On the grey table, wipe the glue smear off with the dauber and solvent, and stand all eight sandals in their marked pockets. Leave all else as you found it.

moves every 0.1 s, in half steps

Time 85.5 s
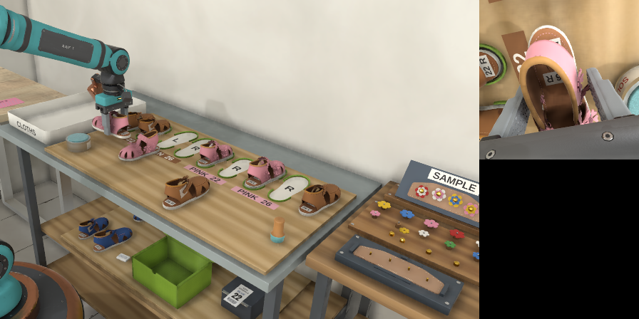C527 R413653597500600500438500422060

R585412456500530500505
R611444442500540500500
R625472436500544500500
R630490432499546499500
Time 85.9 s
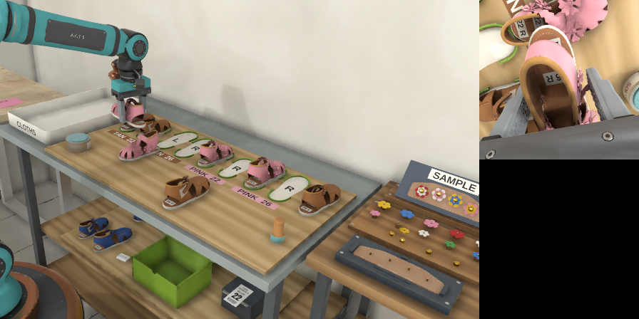C527 R430641589499600501423500436059

R632498431499546499500
R632500431499546499505
R633500430500546497500
R635500431499546499500
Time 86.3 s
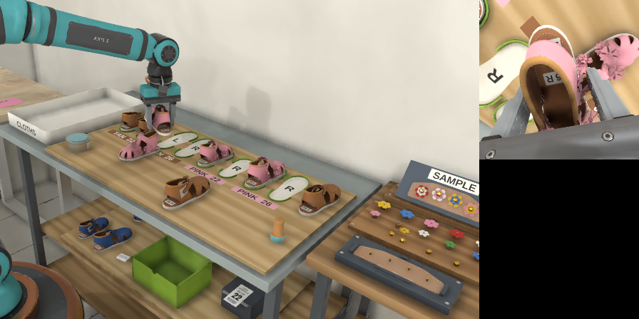C527 R453641577499600501408499461059

R635498431499546499500
R633500432499546499500
R633500432499546499500
R633500432499546499500
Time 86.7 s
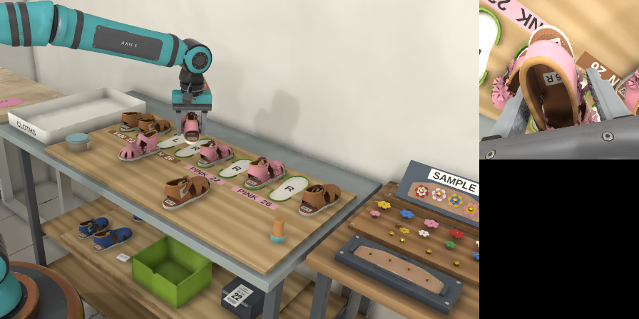C527 R477641565499600501401499488059

R633500432499546499500
R633500432499546499500
R632500431497546497500
R632500431499548499500
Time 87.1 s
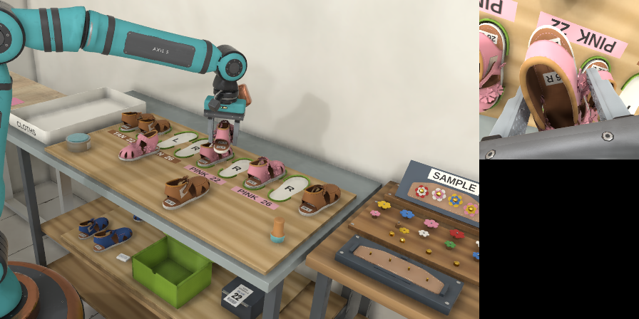C527 R501641553499600500401499517059

R633500432500548497500
R632500434500546497500
R632500434499546499500
R629508434499546499500
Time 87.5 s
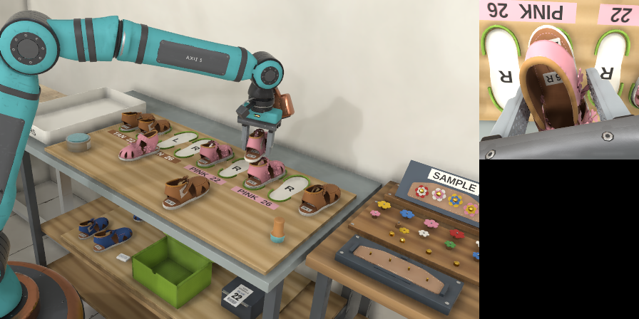C527 R525641540499600501411499545059

R622522438499544499500
R592556454499532499500
R556584472499518499500
R524590489499508499500
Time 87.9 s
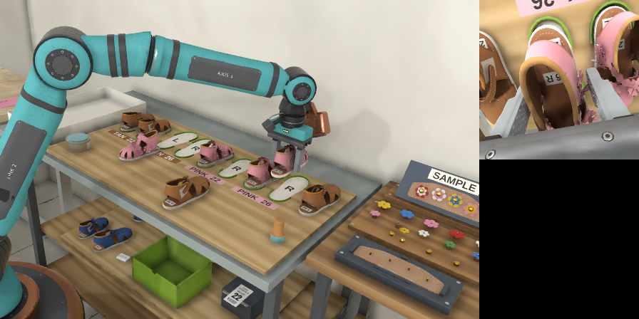C527 R543649531499600500422499563059

R506570497
R499538501
R496514502
hold
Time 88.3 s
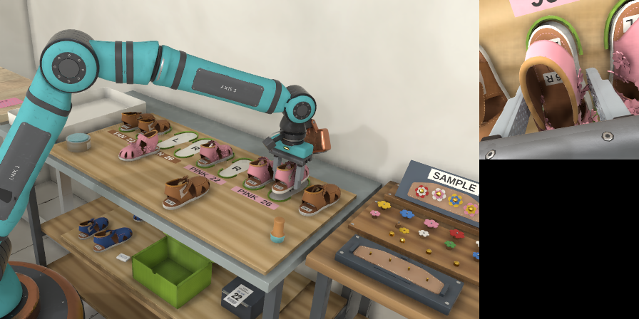C527 R544659531500600500423500564059

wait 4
R496496502
hold
hold
hold
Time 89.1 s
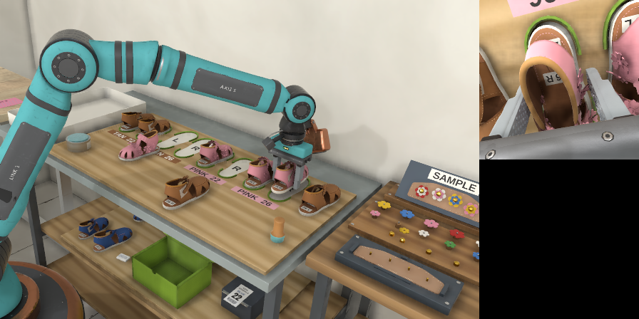C527 R544659531500600500423500564059

R497504500
R497514500
R497520500
R497520500
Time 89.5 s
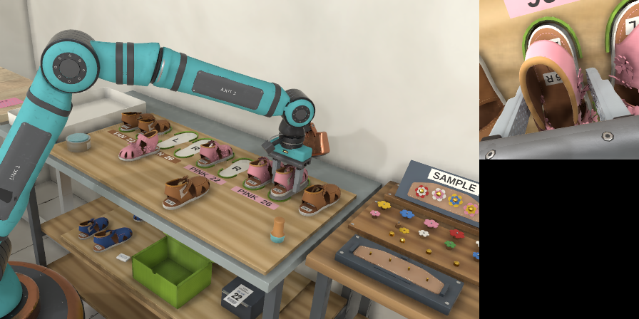C527 R544662531500600500423500564059

R497514500
R499508501
hold
R497498500500500500514
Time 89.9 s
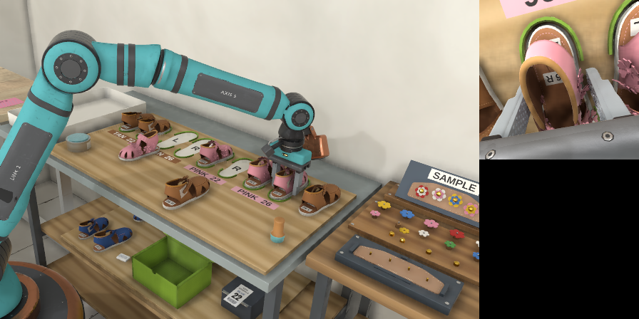C527 R544664531500600500423500564059

hold
hold
hold
R499494501
R499480501
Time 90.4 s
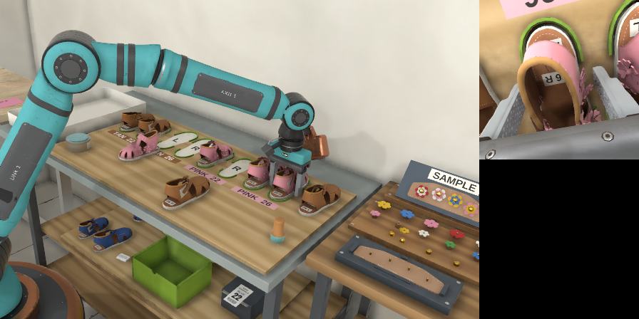C527 R544664531500600500423500564073

R497460500
R499432499
R500408494
R506390481501502499500
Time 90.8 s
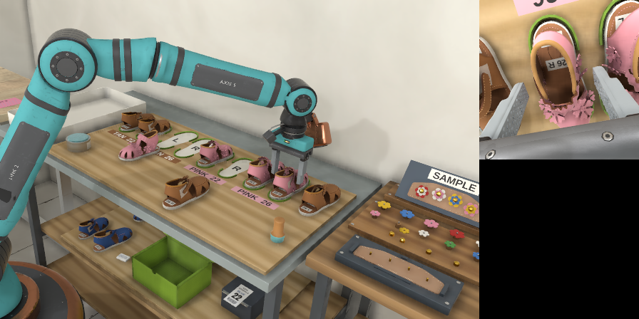C527 R544652531500600500423500564073

R517386461500504500497
R531408431500504500500
R546442406500504500500
R551474397500504500500
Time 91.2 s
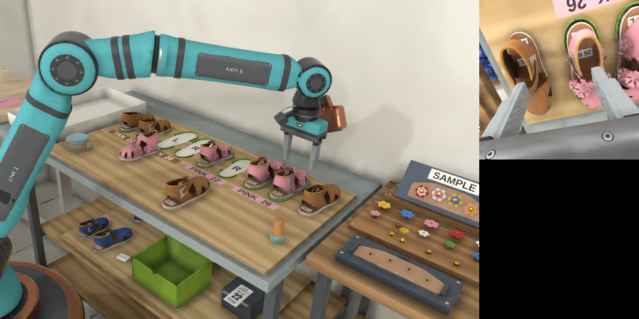C527 R550637518500600500425500566070

R547492402500506500500
R533510432
R515522463
R504520487
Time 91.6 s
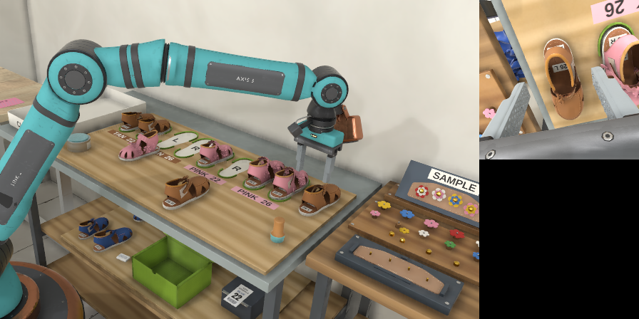C527 R556639507500600501426499568070

hold
hold
hold
R505512507
R512528517
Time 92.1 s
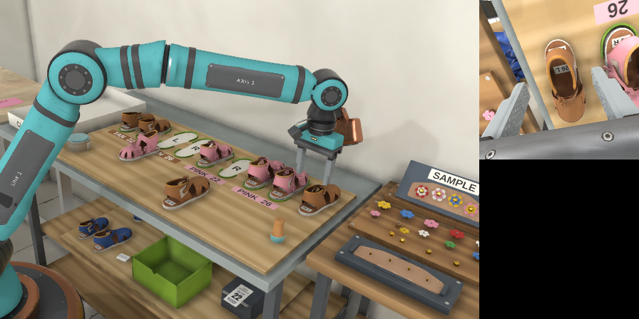C527 R556641507500600500426500568070

R524554527500498500500
R528570534
R525578532
R518580522
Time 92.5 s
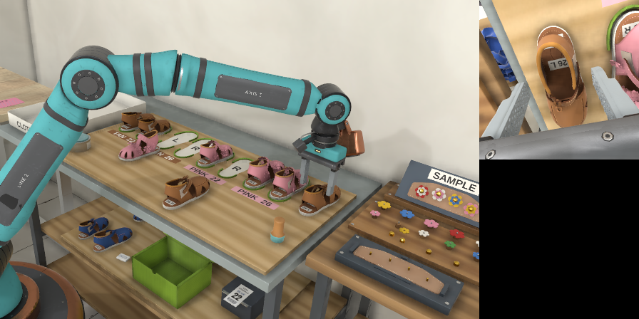C527 R561653512500600500426500567070

R509566511
R502554504
R499532501
R499512501500500500495
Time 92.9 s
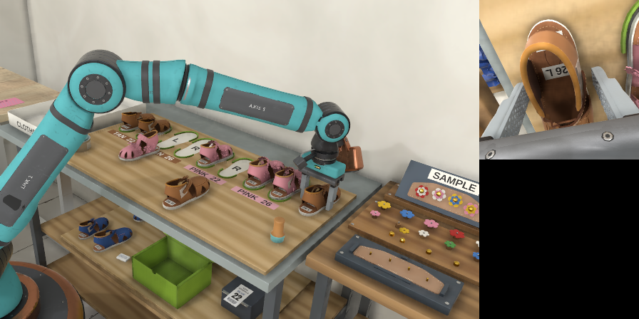C527 R563664514500600500426500567070

hold
R497496500500500500495
hold
R497496500500500500495
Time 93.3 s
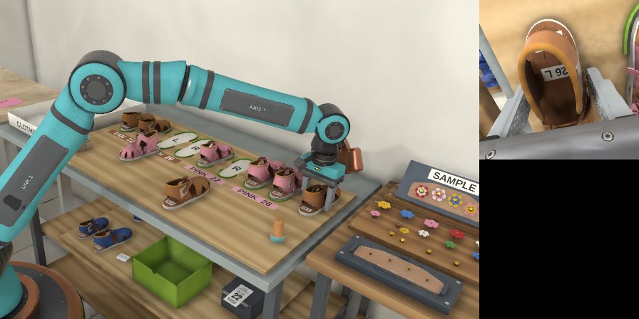C527 R563664514500600500426500567061

hold
R497496500500500500495
hold
R497494500499500499495
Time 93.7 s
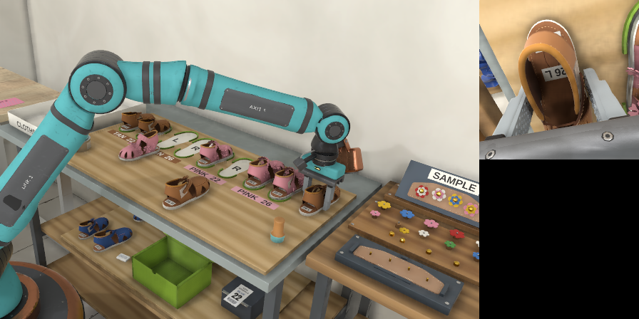C527 R562664514499600500426499567054

R497476500
R496452502500500500495
R489418506
R478396518501500499495
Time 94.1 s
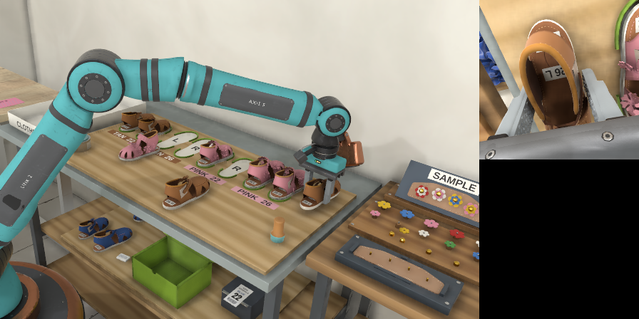C527 R562658514499600500426500567050

R451396542
R425410564500498500505
R400442582500498500500
R390470592500498500505
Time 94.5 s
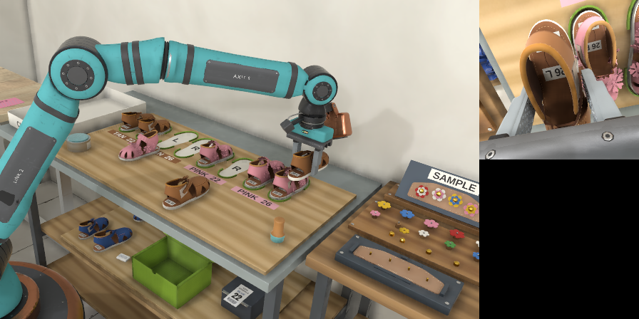C527 R551642524500600500425500566049

R385490595
R385496598
R384496597
R384496597501498501500
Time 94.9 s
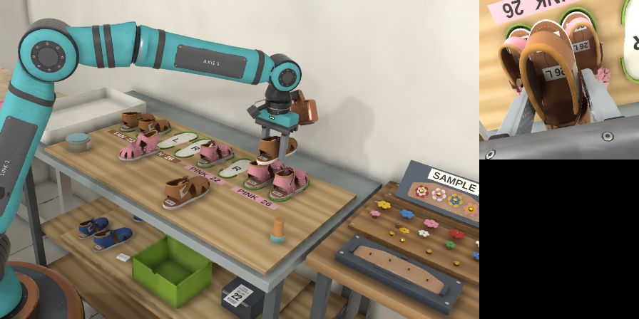C527 R531641541500600500425501566049

R384496597
R385496598
R385496598
R384496597
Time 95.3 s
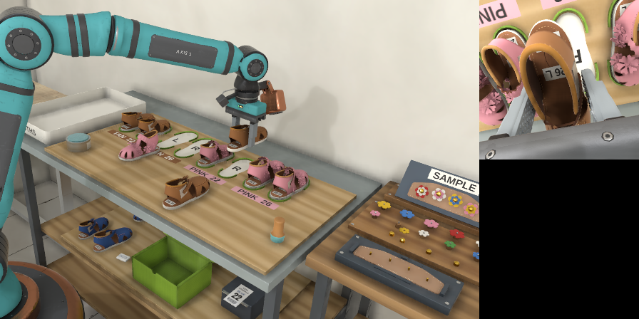C527 R511641559500600500424500565049

R384496597
R385496598500498500500
R385496598
R385498598
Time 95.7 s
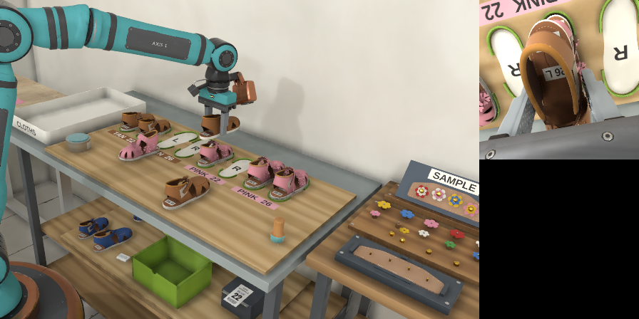C527 R490641576500600499424501565049

R384496597
R385498598503498500500
R386508597
R392524591
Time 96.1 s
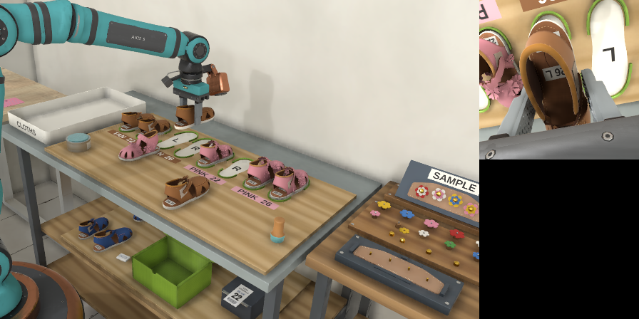C527 R470641594501600500423501564049

R412556574
R437580553
R466584528
R486568512
